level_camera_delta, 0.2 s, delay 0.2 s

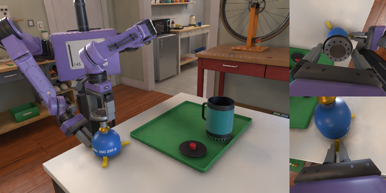R -253 485 739, 65 67 -35, -47 0 -88, 15. L -176 336 700, 0 100 0, -72 0 69, 94. Camera 506, -2 37 93, 100 6 0

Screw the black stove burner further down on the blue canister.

R500500500500500500497 L500500500500391499500
